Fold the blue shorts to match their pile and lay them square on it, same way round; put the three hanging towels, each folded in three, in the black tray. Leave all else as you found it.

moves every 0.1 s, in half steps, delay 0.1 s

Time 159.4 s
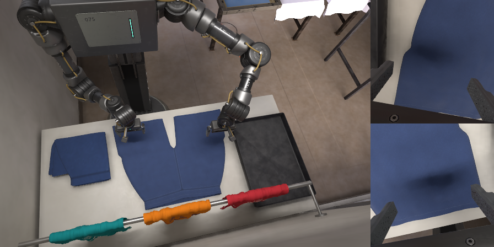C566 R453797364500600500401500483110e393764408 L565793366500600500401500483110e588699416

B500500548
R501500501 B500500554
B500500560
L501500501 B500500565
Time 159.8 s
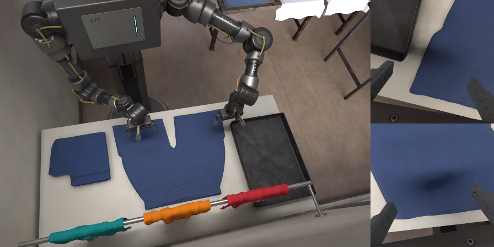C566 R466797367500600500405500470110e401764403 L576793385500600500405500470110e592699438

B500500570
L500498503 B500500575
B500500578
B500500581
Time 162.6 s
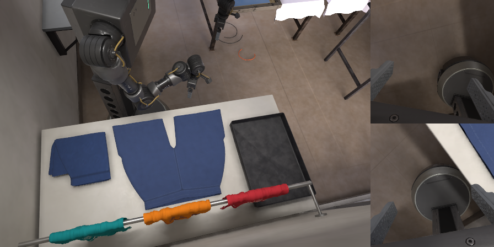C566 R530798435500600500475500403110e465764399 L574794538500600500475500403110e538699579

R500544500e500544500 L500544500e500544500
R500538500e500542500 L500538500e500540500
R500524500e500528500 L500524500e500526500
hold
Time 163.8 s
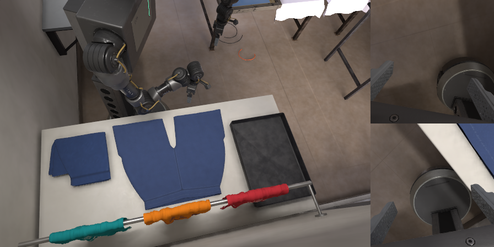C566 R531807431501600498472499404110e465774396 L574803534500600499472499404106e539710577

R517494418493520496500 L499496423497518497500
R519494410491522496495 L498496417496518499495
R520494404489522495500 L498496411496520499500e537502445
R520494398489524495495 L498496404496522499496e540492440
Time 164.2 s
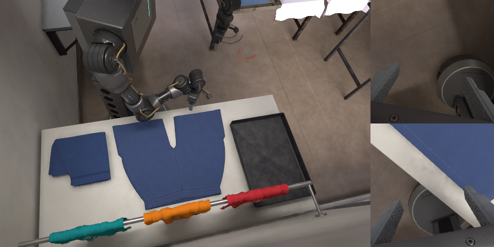C566 R534806414503600492458494409091e466774386 L574802518501600497460498409092e544712569

R521492392487526495500 L499496401495524497500e537498435
R522492390487526495495 L500496397495524497495e532508432
R523494392489524495500 L497496398496524499500e529512427
R523494394489524493495 L498494396496524499496e529508421
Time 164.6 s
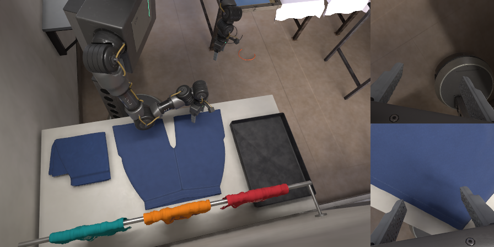C566 R539804392505598483442489419081e467772374 L573802498502600494445496417083e552712556

R522494398487524493500 L498496396495524497500e524506422
R521496402487524493495 L499496401495524497495e520506422
R521496408489520493500 L498496404495524497500e517502424
R520498412491518494497 L499498407495522497496
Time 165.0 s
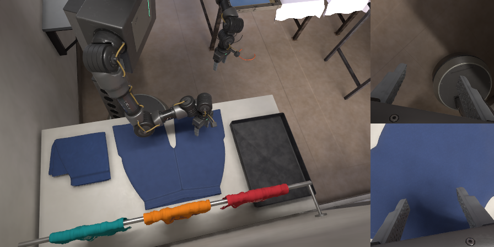C566 R544803370505596474428486432071e469769364 L573801476502599490431494428074e557714539

R518500420492518492500 L499498415497520497500
R520502422492518490497 L497498421497520497497
R520506422490516489500 L499502423497518495500
R521508419490516491500 L500506428495518495497
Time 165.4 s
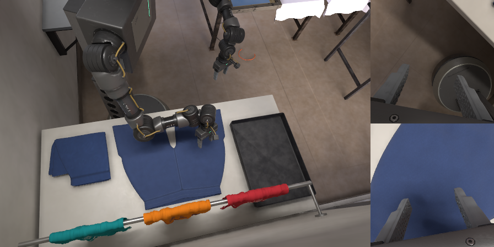C566 R548803352507594468419486443065e470766358 L573800457502599487420494440067e560714523

R523512419490518491500 L500508428495518497500
R525514420490518489495 L498512425495518497496
R524516422490516489500 L498518425495518495500
R522516423490516489497 L498520425495518495497
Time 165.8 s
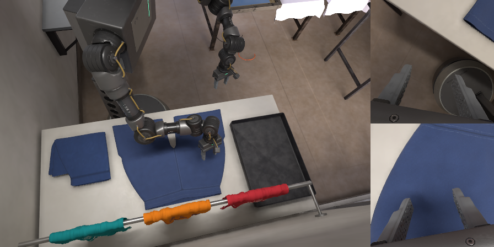C566 R553806335509591460412488455060e472764354 L573802442503599483413495451060e559716510

R524516423490516489500 L500522428495518495500
R523518427490514489497 L499524430495518495497
R521518433490514489500 L500524434495516495500
R521518435490514489497 L500524436495516495497e479504435
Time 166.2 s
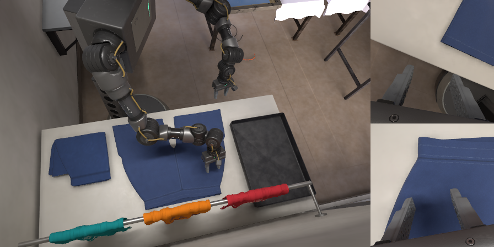C566 R558809319510588453406492466054e476761353 L572807427504598480407496463054e556718496

R519516441492512490500 L500524442497514495500
R518514447494510492500 L499522446497514495497
R516514454494508492500 L499520454497512497500
R514512462493508494495 L500516461497510497497
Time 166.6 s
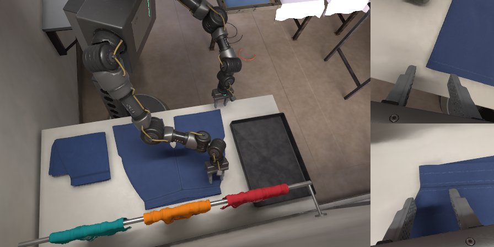C566 R562813306511584447403497475051e482758352 L572812414505597477403498474048e551719483

R511508472495506495500 L500512469497508497500
R507504479497504497500 L499508479
R503502488 L501504490499502498500
R501500496
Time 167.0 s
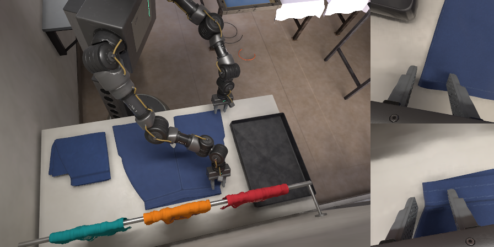C566 R564815299511582444402500480046e486755353 L572815407505597475402499480045e546721475

L500500500
hold
hold
hold
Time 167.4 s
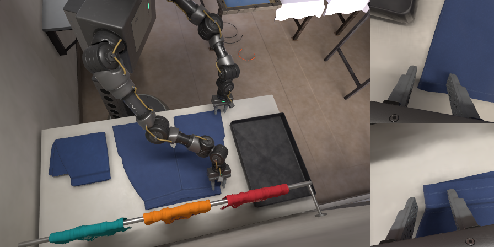C566 R564815299511582444402500480046e487754353 L572815406505597474402500480045e546721474

R499504498 L498506500
R497510495 L498512501500500502500
R498514493 L498516501
R496516493500502502503 L498516501500500502503
R498516493 L498518500500500502500
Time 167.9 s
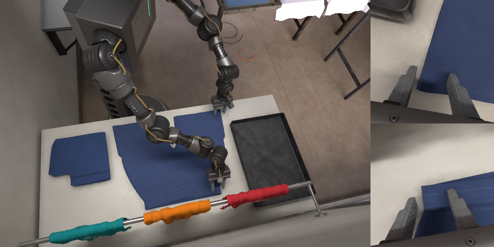C566 R564817298511582444402500480046e487754353 L572817407505597474402499480045e545722474

R496518493500500502500 L498520500500500502504
R496518491499500504500 L496520499500500502500
R496516493 L496518501500500502500
R499512496 L498514501500500502500
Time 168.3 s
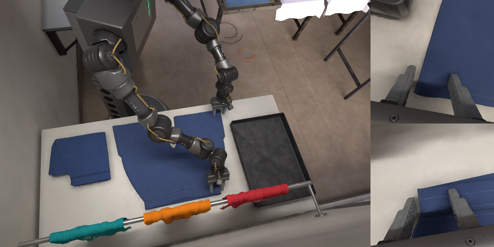C566 R563821296509582443402497481049e490753353 L571821406503597474402498480049e542724471

R499510498 L498510500
R499508498 L498506500
L500506500
R499508498502500500503
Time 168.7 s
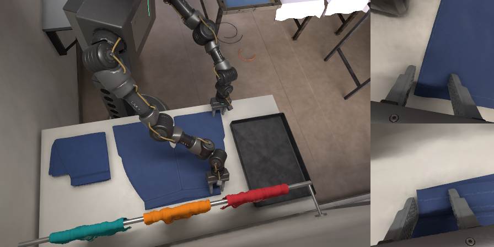C566 R563822295509582443402497480048e491752354 L571823407502596473402497480049e540725469

hold
R499508498500500500503
hold
hold
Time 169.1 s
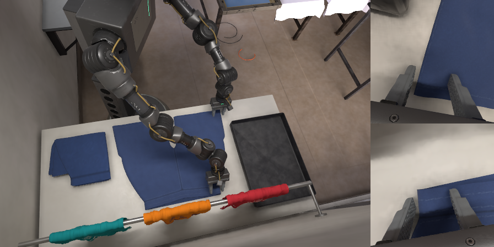C566 R563822295508582443402497480051e491751354 L571823407502596473402496480049e540725469

R497508497502500500493 L498506500502500500495
R495508497502500499486 L496506499502500499488
R493508496 L494506499
R495508497500498498493 L498506500500500498493
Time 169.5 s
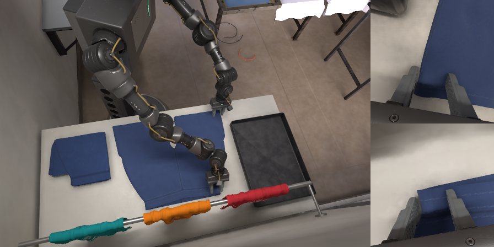C566 R562822295508582443402497481038e491752353 L570823406502597474402496480037e540725469

R493508496 L496506499
R495508497500500498494 L498506501500500498494
R493508496 L496506501
R495508497500500498493 L496506501500500498493
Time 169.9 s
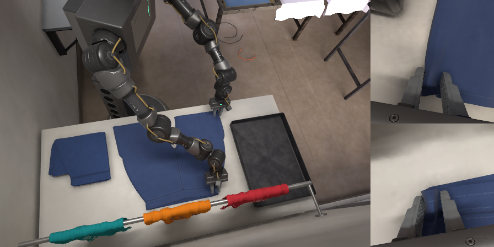C566 R561822295510582443402498480025e488753353 L569823406503596474402497480025e541726470

R493508496 L494506500
R493508496502500500494 L496506501502500499494
R493508496502500500500 L496506499
R493508496500500498495 L496506499502500499496
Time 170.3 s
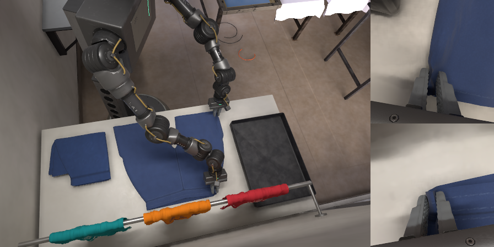C566 R560822295510582443402499480013e487754353 L568823406504596474402498480013e542726472

L494506500
R493508496 L496508501500500498500
R493508496 L494506500500500498495
R490508498 L494506500
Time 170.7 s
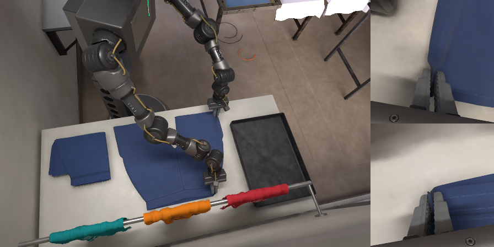C566 R560822295512582443402500480008e485755352 L568823405505596474402500480008e542726472

R493508496502500500500
R495508497
hold
hold
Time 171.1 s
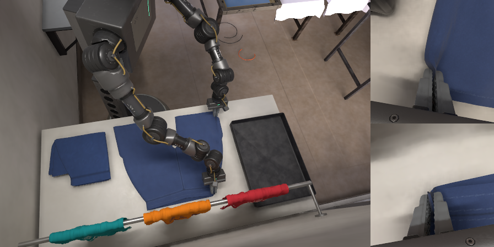C566 R559822294512582444402500480008e484756352 L567823405505596474402500480003e542726473

hold
R492502498500502500500 L492494500500500502500
R488494497 L486482498499500506500
R486484497500500498500 L480466497496498507500
R484476496 L476454496494498507500
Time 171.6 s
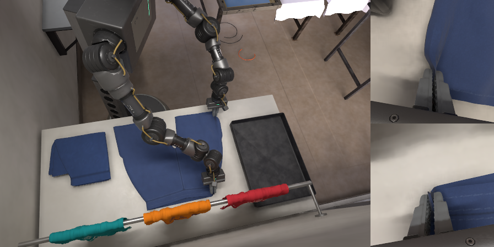C566 R558821294512582444402500480007e482757352 L565821405504596473402498480003e544726475

R482470497500500498495 L472446495494500507500e528476530
R482466497501500496500 L470444495494500509500e526472529
R482468497501500496500 L468442494491500510500
R483468496501500496500 L467440492491500510500
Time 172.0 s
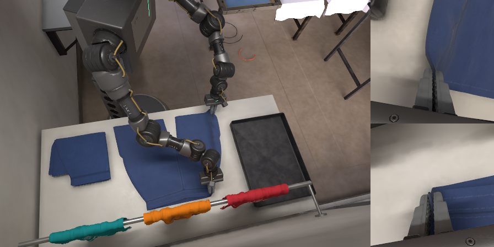C566 R555816294514582444402503480007e475760349 L560811404499595469402493480003e549722481

R482468497 L467442492491500510500
R480468497499500496500 L465442491491500510500
R478472497 L463446491491500512500
R478474497501502496500 L461450490493500511500
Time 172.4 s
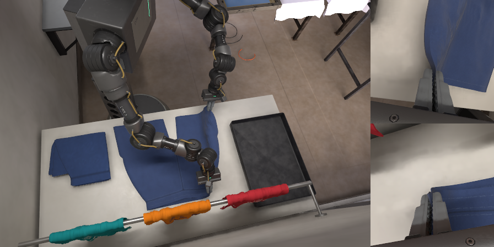C566 R551809293516582445402505480005e469761347 L553798402493593463403485480003e553719487

R480476497501500496500 L461454490491498510500
R481478495501500496500 L461456490491498510500
R479478495499500496500 L460456488491498512500
R478478497499500496500 L456458487491498512500
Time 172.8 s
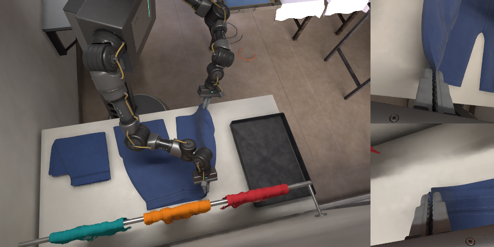C566 R546804292518582445402508480005e463762346 L545788400487589457405477480003e554718490

R476480496499500496500 L454460486489498512500
R477480494500502494500 L452460486489498510500
R477480494 L452462486489498510500
R476482496499500496500 L452464486491498510500e500502502
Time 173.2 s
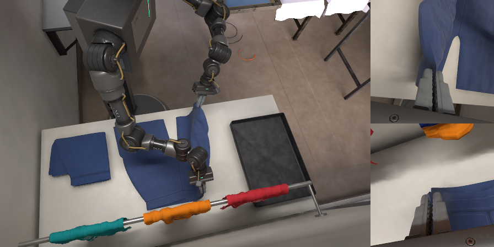C566 R542799291521581445403512480005e458764345 L535779397481585450407468481003e555719492

R475484494500500494500 L452468488491498510500e500504502
R475486494500500494500 L450470487491498510500e496508499
R472486495500500494500 L450472487491498510500
R470488495 L448474485492498508500
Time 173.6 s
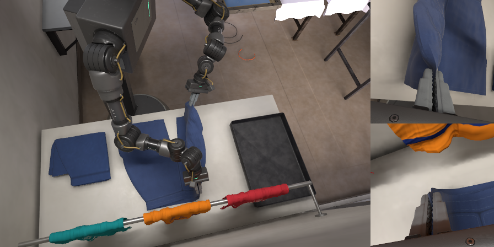C566 R536796290524580445403515480005e452766346 L525772394476580445410460482003e554720492

R470488495500500494500 L446476486492498506500
R468488494500502494500 L446476486492496506500
R467490494500502494500 L445480488494498509500
R469490492500500494500 L445482488494498507500
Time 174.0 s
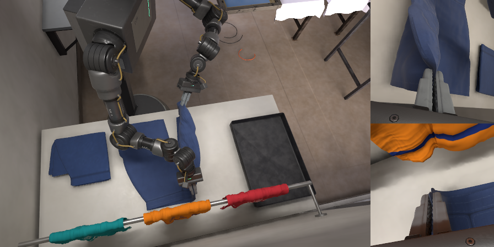C566 R530793289527579445404519480005e447768349 L514767391473575440413455482003e552723490

R470494495500500494500 L450486487495498505500
R472496495500500494500 L452492486497500505500
R475500494500500494500 L456502487499500506500
R475504494500502492500 L456508485500502506500
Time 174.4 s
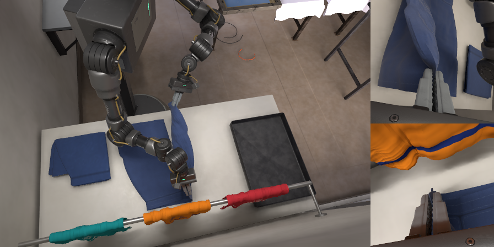C566 R524792288531578445405523480005e443771355 L503764388471572437415451483003e549726486

R475508494500502492500 L457516483503502505500
R475512494500500494500 L457524481505504505500
R477514492500500494500 L460530479505504503500
R477514494500502492500 L462532480505504503500
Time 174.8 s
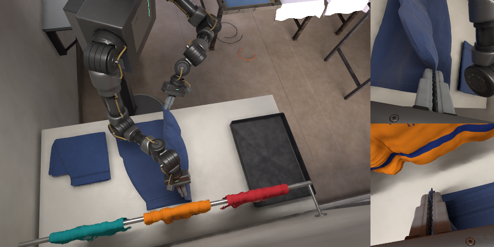C566 R518793286534576445406528481005e443774364 L494767384467572439417448483003e545729480

R479514495500502492500 L467532483505504505500
R483514496500500494500 L470530486505504505500e481506477
R486510497 L478522488503502503500
R490508498500500498500 L484516492504502501500
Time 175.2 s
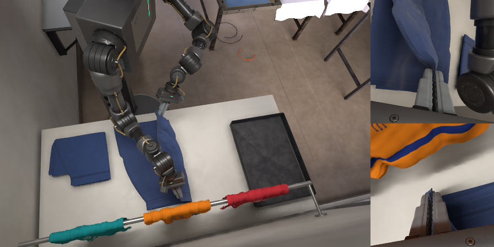C566 R514796285538574445408533481005e445776373 L487774381463573443418446484003e540732475

R494504499 L491508496
hold
hold
hold
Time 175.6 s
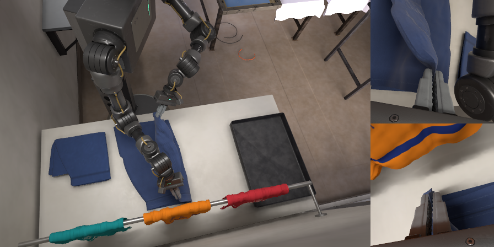C566 R513797285538574445408534481005e446776374 L485776379462574445418446483003e538732473

R500500502500500498500
hold
hold
R502498500
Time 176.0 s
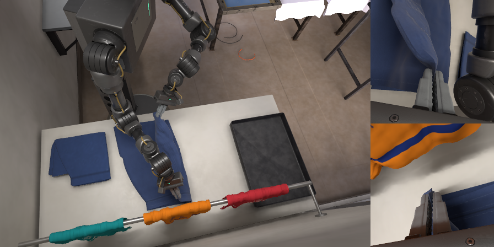C566 R513798285539574445408534481005e446777375 L485776379462574444418446483003e538732473

R506498501 L501500502 B500500499
B500500497
R506500501 L501500502500498500500 B500500496
R505500503 L502500500 B500500494
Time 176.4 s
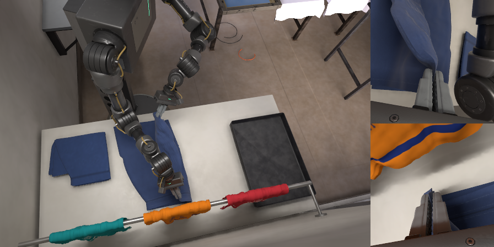C566 R513797285539574445408534481005e446776375 L485777379462574445418446484003e539732473

R509500504500498500500 L503500503 B500500493
R511498505 L505498503500498502500 B500500491
R517498506500498500500 L507498504 B500500491
R521498509498496500500 L509500506500496500500 B500500490
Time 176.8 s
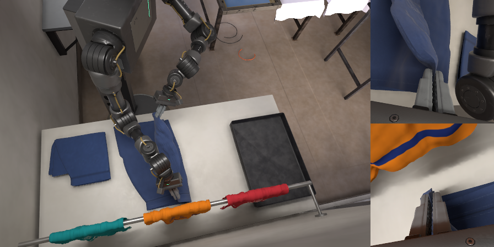C566 R511797284538574445408534482005e444776374 L484776379462574445418446484003e539732471

R524500512 L511500507500496500500 B500500488
R524500511500496498500 L510500508500496500500 B500500487
R528500512500494498500 L513498509500496500500 B500500486
R532498514500494500500 L515498509500494500500 B500500485
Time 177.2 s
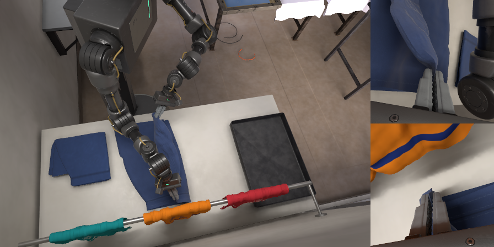C566 R510797283537574444408534483005e442776373 L483777378461574445418445485003e541732470

R534498516500494500500 L517500509500494500500 B500500484
R536500516500494500500 L516500511500494500500 B500500483
R540500518500494498500 L519500511500494500500 B500500482
R542498518500494498500 L518500513500494500500 B500500481
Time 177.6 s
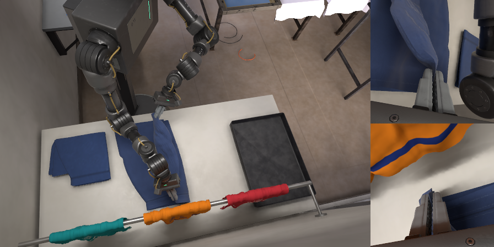C566 R509797283537574444407534483005e440776372 L483776378461574445417446485003e543733468

R546500520500492500500 L521500513500492500500 B500500481
R548500520500492500500e510498485 L523500513500492500500 B500500480
R550500521500492500500e511498487 L523500512500492502500 B500500479
R550498520500492500500 L523498514500492500500 B500500478
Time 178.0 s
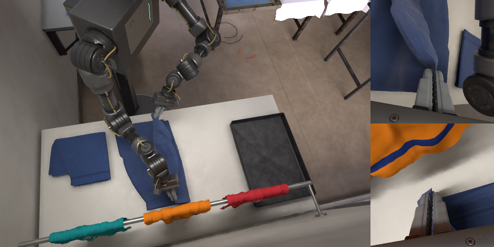C566 R508798283537574444407534484005e437775370 L483777378461574446417446486003e545734465

R553498522500492498500 L523498516500492500500 B500500478
R553498525500492498500 L525500515500492500500 B500500477
R555500526500490500500 L525500517500490500500 B500500476
R558500523500490500500 L526500516500490500500 B500500476
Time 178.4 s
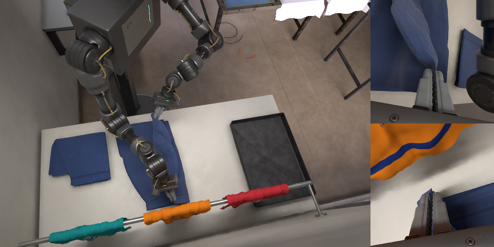C566 R507797282537574444407534485005e435774368 L482777378460574446417446486003e549735463

R560500524500490500500 L526500516500490500500 B500500476
R561498527500490498500 L526500515500490502500 B500500476
R561498526500490498500 L527500517500490500500 B500500475
R562498527500490500500 L527500517500490500500 B500500475
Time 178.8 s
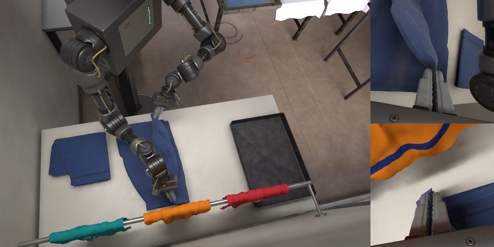C566 R506797282537574444407534485005e433773367 L482777378460574446417446486003e552735459

R562498527500490500500 L527498516500490500500 B500500475
R563500526500490500500 L530500517500490500500 B500500475
R563500527500490500500 L528500519500490500500 B500500475
R562500528500490498500 L529500518500490500500e520498528 B500500476
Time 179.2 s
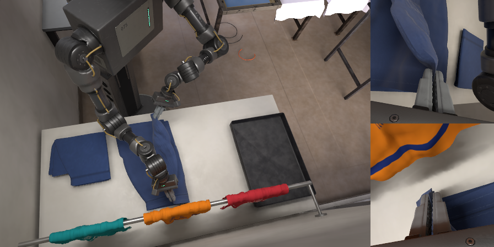C566 R506797282536574443407534485005e432772367 L482776377460574446417446486003e555736456

R563498527500490498500 L529500518498490500500e520496527 B500500476
R561500526500490500500 L529500517500490500500e519498527 B500500475
R560498525500490500500 L527498515500490502500 B500500476
R561498526502490500500 L528498515500490500500 B500500476
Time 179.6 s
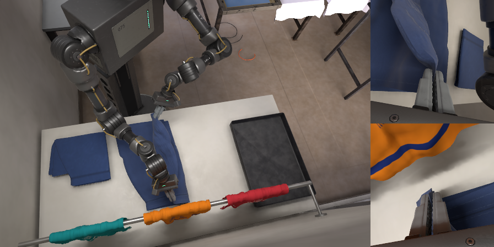C566 R506797282536574443407534485005e432770367 L482777378460574446417446486003e558736453

R562500527502490498500 L526500517500490500500 B500500477
R562498526500490498500 L527500518500490500500 B500500477
R559500526500490500500 L527500518500490500500 B500500478
R557498523500490500500 L525500516500492500500 B500500479
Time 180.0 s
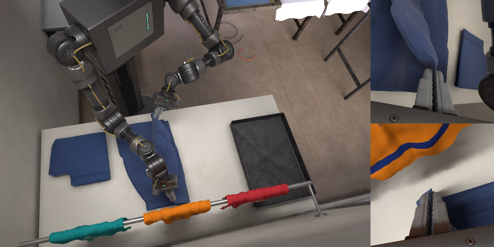C566 R507798282537574444407535485005e432768367 L482776378461574446417446486003e561736449

R556500525500490500500 L525500513500492500500 B500500479
R555498522500490500500 L525500513500490500500 B500500480
R552500523500492500500 L524498515500492500500 B500500481
R550500522499492498500 L522500515500492500500 B500500482
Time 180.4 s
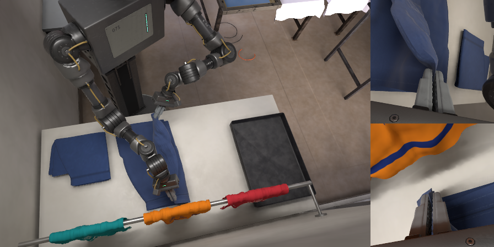C566 R507797282537574444407534484005e433765367 L482777378461574446417446486003e563736446

R548498521499492498500 L522500513498492501500 B500500482
R547498521500492500500 L520500514498492501500 B500500483
R545498521500492500500 L518498512501492502500 B500500484
R542500517500494500500e518490497 L520498511500494500500 B500500486
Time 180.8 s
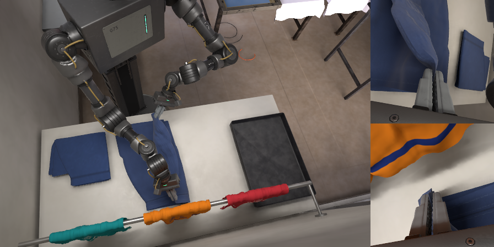C566 R509797283537574444407534483005e433763368 L483777378461574445417446486003e565737444

R540500518500494500500e516490497 L520500511500494500500 B500500487
R538498516500494500500 L518500512500494500500 B500500488
R533498516501494497500 L514500511500494500500 B500500489
R529500515501494497500 L513500509500496500500 B500500490
